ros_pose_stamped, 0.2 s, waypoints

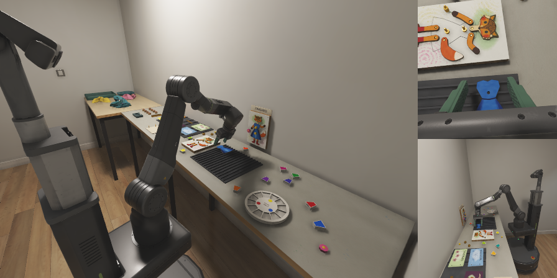R 633 130 850, 8 50 -86, 99 -15 0, 66. Base. Camera -177 -565 1342, 65 64 -40, 70 -72 -1
pose: {position: {x: 0.6331, y: 0.1299, z: 0.8495}, orientation: {x: -0.734, y: -0.628, z: -0.198, w: 0.170}}
gripper: {position: 0.0658}
base: {forward: 0.0000, left: 0.0000, turn_left: 0.000}

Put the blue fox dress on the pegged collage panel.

pose: {position: {x: 0.6337, y: 0.1314, z: 0.8407}, orientation: {x: -0.736, y: -0.624, z: -0.198, w: 0.169}}
gripper: {position: 0.0558}
